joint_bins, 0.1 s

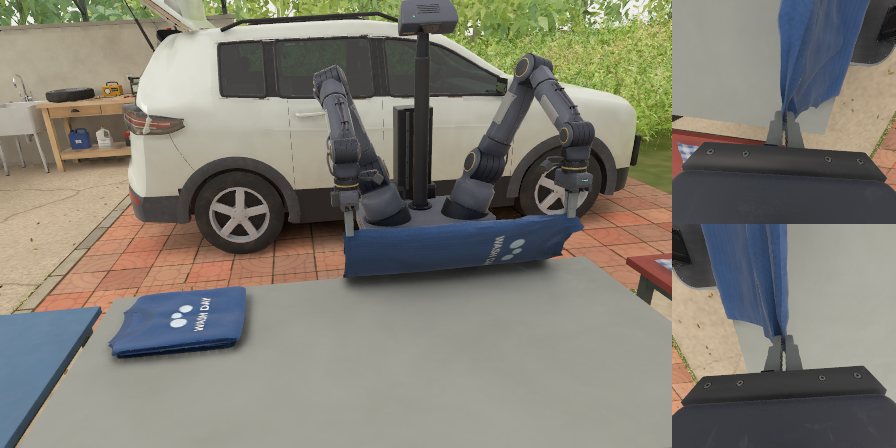R joints 8 8 -1 108 -22 57 -89, 407 -315 224, 9 0 -100, 100 1 9, 4. L joints 3 9 -8 107 -21 57 -91, 409 324 225, 9 0 -100, -100 -1 -9, 4. Torso joints 530. Base. Camera 1630 -439 747, -92 7 -38, 9 99 -5

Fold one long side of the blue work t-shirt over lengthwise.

128 137 128 124 127 124 129 0 129 136 128 124 129 123 128 0 128 128 128 128
